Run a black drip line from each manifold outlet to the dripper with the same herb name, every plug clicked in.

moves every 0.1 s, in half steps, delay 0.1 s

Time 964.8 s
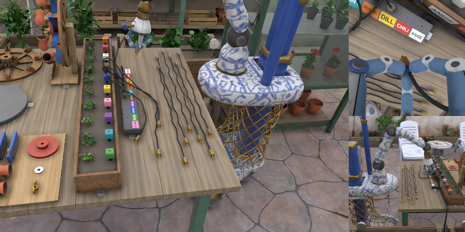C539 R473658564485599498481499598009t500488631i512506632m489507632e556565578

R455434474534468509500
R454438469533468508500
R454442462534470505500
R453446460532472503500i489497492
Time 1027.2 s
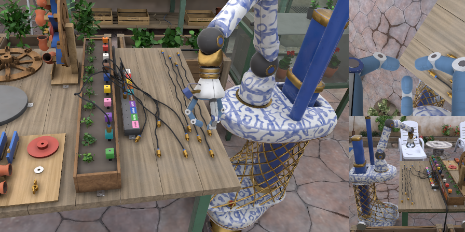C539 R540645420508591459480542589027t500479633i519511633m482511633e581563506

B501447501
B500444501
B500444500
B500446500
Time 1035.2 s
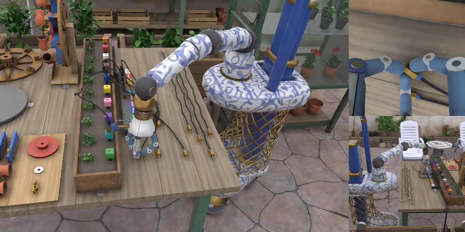C539 R487695432496597477520523595012t500487630i514505632m487505632e544619507

R499522498t500501500
hold
R500500500i489498493
hold
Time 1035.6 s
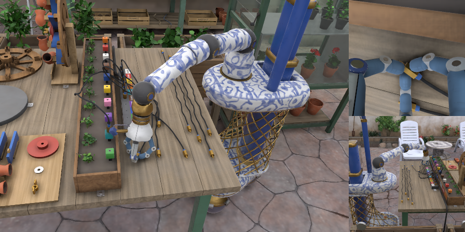C539 R487699432495597477520524595012t500487630i514505632m487505632e543623506

Ri490498494m510498494
Ri495499498m505499498
R500498500t500499500i501500500m499500500
hold
Rt500498500i502501500m498501500
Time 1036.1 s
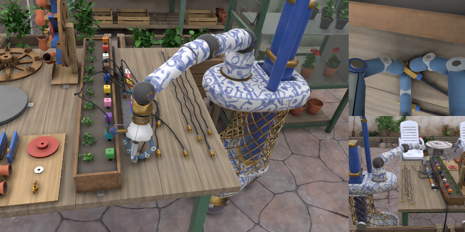C539 R486699432495597476520524595013t500487630i514506632m487505632e543623506

Rt500497500i502502500m498502500
Rt500495501i504503500m495504500
Ri503503500m496504500
Rt500496502i502503500
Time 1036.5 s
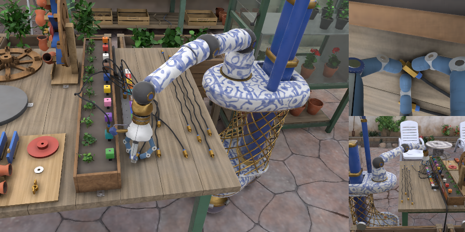C539 R486699432495597476520524595021t500483630i517508632m483507632e543623506

Rm499502500
hold
R500498500
R500496500
R499490506493500500500
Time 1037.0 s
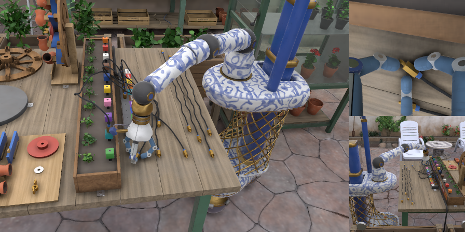C539 R486699432495597476520524595026t500480632i519510632m482510632e543623506

R501480514482500503500
R505480524470502507500
R507488532460502510500
R508492534462500509500
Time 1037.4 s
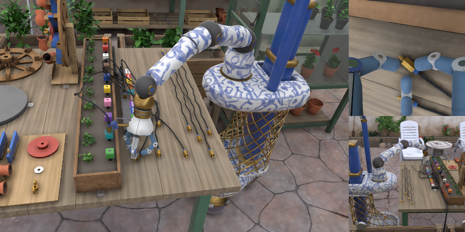C539 R487696434492593464520537591026t500480632i519510632m482510632e544609512

R508494531468500507500
R506498518481500504500
R500500507491500502500
hold
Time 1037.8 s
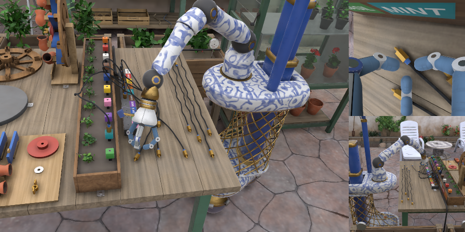C539 R488694439487581443517558580026t500480632i519510632m482510632e538597527

R500500500
hold
R500504490502504499500
R498512477502510499500
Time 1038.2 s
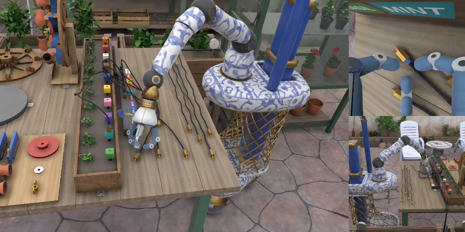C539 R488694439487581442517559579026t500480632i519510632m482510632e537597528

R498520471500512500500
R497522480501510502500
R497516490
R500506497
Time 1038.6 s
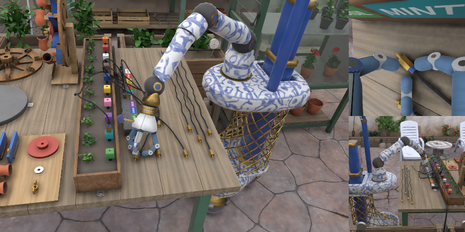C539 R487698434484581444523558578026t500480632i519510632m482510632e540601521

hold
Rm500502501
Rt500501501i499501501m501501501
Rt500505501i496499501m504499501
Rt500505500i496498500
Rt500505500i495498500m505498500
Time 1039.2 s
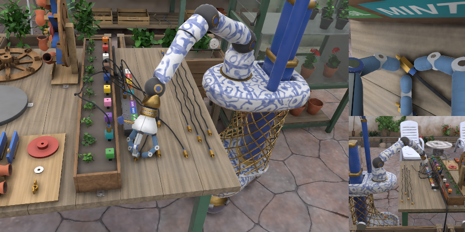C539 R487698434483581445524558578023t500481633i518510633m483509633e540601521

Rt500504500i495498500m505498500
R499500498t500499500i495498500m505498500
Ri500500499m505498500
Rt500502498i497498497m503499497
